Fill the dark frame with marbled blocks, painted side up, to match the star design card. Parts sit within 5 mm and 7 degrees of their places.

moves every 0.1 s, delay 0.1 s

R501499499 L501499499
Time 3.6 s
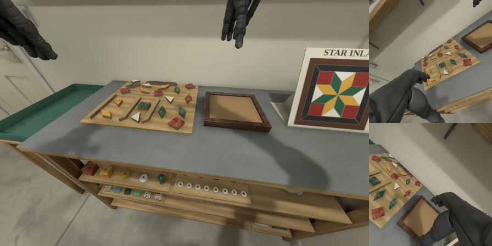C541 R529511345500600500501500600096t515488623i521606624m504606625r487607622l472604602e580504277 L436513300500600500500500400096t515512623i521394624m504394625r487393622l472396602e380511247 E500526

R501495497 L501495498e501501506
R501486496501500500500e498491498 L501487496501500500500e503499514
R501475495e496483496 L501477495e505494518
R501469495e493477495 L501471495e507488518
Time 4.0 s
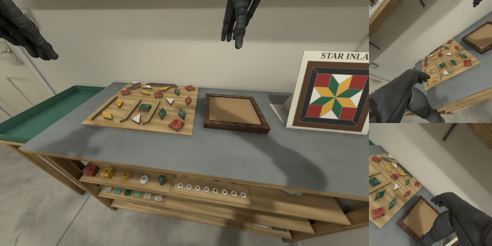C541 R529510346500600501501499600096t515488623i521606624m504606625r487607622l472604602e580506278 L436512301500600501500501400096t515512623i521394624m504394625r487393622l472396602e380515251 E500526

R501469497e491474494 L501469497e509485516
R501474500e492476495 L501473500e507483509
R501477502e493477495 L501476502e505481503
R501482502e495479496 L501480502e503481499
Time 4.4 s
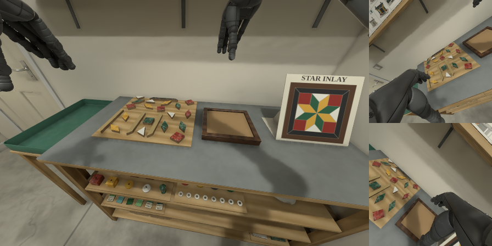C536 R529512354500600501501499600096t515488623i521606624m504606625r487607622l472604602e577509284 L436514309501600501499501400096t515512623i521394624m504394625r487393622l472396602e383522266 E500526

R501487502e497482497 L502485502e501484498
R501496502499500500500e499491500 L501494502e499492499
R501500502e499498501 L501499501499500500500e499498500
hold
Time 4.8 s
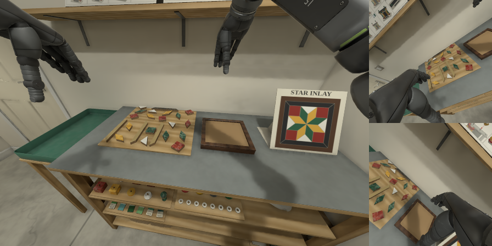C534 R529518361500600500501500600096t515488623i521606624m504606625r487607622l472604602e576512289 L436520316500600500499500400096t515512623i521394624m504394625r487393622l472396602e384526271 E500526

L501499500500500500500
hold
hold
hold
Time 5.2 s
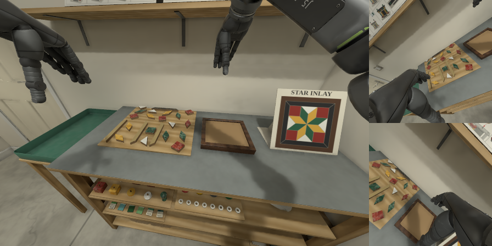C534 R529518361500600499501501600096t515488623i521606624m504606625r487607622l472604602e576512289 L436520316500600500499500400096t515512623i521394624m504394625r487393622l472396602e384526271 E500526

L501498498i501500500r500507501l500501500
Li502500500m501500500r500533498l502518507
Lm502500500r502561474l505549500
Li502500500r502553453l507562474
